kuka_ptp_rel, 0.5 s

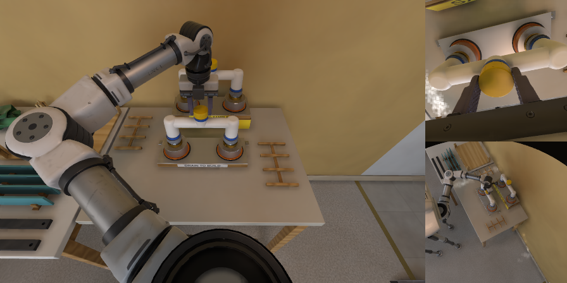R joints -64 101 78 102 -103 -99 134, 719 103 1031, 0 0 -100, 11 -99 0, 49. Torso joints 631. Base. Camera 248 9 1420, 66 8 -75, 11 -99 0

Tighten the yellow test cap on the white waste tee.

PTP_REL {A1 0.22, A2 -1.51, A3 -1.11, A4 0.10, A5 1.28, A6 -1.40, A7 22.68}
GRIP(64.0)
